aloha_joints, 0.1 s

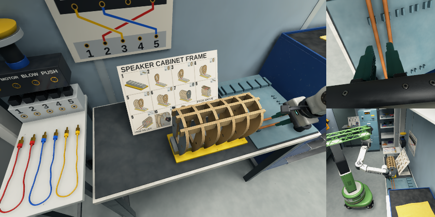R joints 137 73 -106 99 -107 58 -96, 446 -456 99, 30 -16 -94, 82 -45 34, 22. Torso joints 442. Base. Head -44 50. Camera 497 141 623, 46 -45 -77, -69 -72 0
[2.393, 1.274, -1.845, 1.722, -1.871, 1.008, -1.678, 0.24, 0.442, 0.000, 0.000, 0.000, -0.768, 0.874]

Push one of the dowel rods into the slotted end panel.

[2.390, 1.247, -1.875, 1.707, -1.904, 0.980, -1.672, 0.24, 0.442, 0.000, 0.000, 0.000, -0.767, 0.874]
